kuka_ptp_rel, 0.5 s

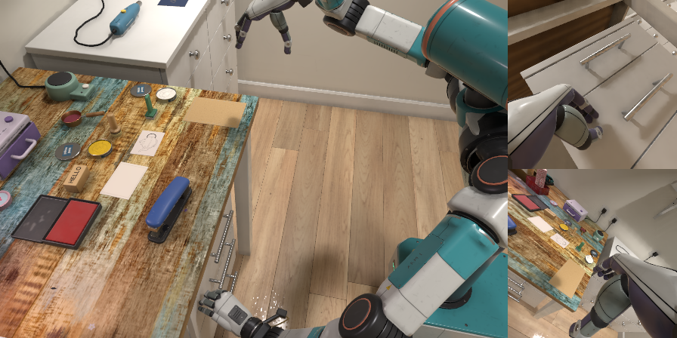R joints 115 26 -50 98 62 -115 56, 618 -84 642, 0 0 -100, 100 0 0, 93, tips 15 -10 122, 21 103 119, 4 105 123, -13 105 119, -28 101 98. L joints 70 46 -112 58 81 53 5, 674 295 89, 68 -32 -66, -60 28 -75, 14, tips 15 -33 122, 21 -62 122, 4 -62 123, -13 -68 121, -28 -65 108. Torso joints 100. Camera 464 730 1119, 14 -66 -73, -98 -21 -1

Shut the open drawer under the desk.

R: PTP_REL {A1 -0.02, A2 -0.06, A3 -0.06, A4 -0.17, A5 -0.07, A6 0.09, A7 -0.09}
L: PTP_REL {A1 0.32, A2 -2.40, A3 0.11, A4 -4.44, A5 -1.14, A6 -0.54, A7 3.07}
L: SET_ring({ring_x 1.0, ring_y 5.3, ring_z -1.0})
L: SET_little({little_x 0.6, little_y 1.1, little_z -0.4})
